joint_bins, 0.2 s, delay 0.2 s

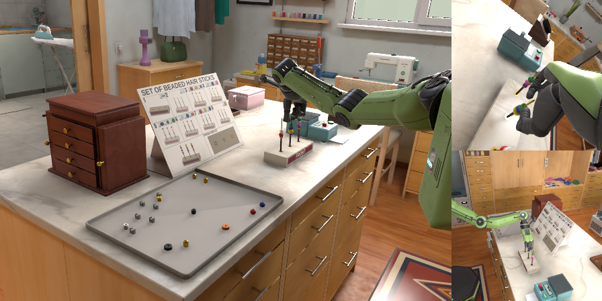R joints 47 57 47 -97 71, 406 -736 135, 0 1 -100, -43 -90 0, 10, tips 18 28 106, 19 62 107, 7 44 68, -10 41 60. Torso joints 711. Base. Camera 334 673 551, 20 -91 -36, -97 -23 4

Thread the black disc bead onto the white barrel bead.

124 126 149 118 111 40 128 128 128 128 128 128 128 128 128 128 128 128 128 128 128 128
